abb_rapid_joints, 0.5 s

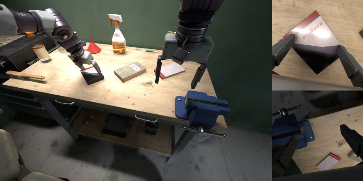R joints 135 11 -101 97 -83 44 174, 444 -38 1112, 0 0 -100, 0 100 0, 104. L joints -50 139 29 81 -43 22 127, 633 414 955, 34 -2 -94, -8 -100 -1, 104. Torso joints 640. Camera 135 21 1359, 69 16 -71, 23 -97 0
T_ROB_R: MoveAbsJ [135.3,11.2,-101.2,96.8,-83.3,43.6,173.6], vmax, fine, tool0;
T_ROB_R: g_MoveTo 104.0;
T_ROB_L: MoveAbsJ [-50.2,138.7,28.8,81.4,-43.4,21.9,126.8], vmax, fine, tool0;
T_ROB_L: g_MoveTo 104.0;
Set_torso [639.8];

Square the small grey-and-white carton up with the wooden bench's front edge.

T_ROB_R: MoveAbsJ [135.1,10.8,-101.7,95.9,-83.3,43.7,173.0], vmax, fine, tool0;
T_ROB_L: MoveAbsJ [-52.5,138.6,28.9,80.3,-41.8,21.1,126.4], vmax, fine, tool0;
